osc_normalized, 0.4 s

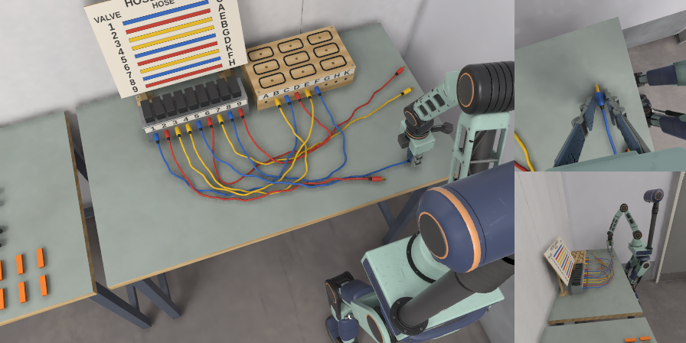R 356 -142 24, -2 -20 -98, -100 3 1, 25. Base. Camera -152 506 1295, 44 -12 -89, -32 -95 -3

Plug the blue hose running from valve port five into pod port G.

[0.000, 0.000, -0.007, 0.000, 0.000, 0.000, 0.99, 0.000, 0.000, 0.000]
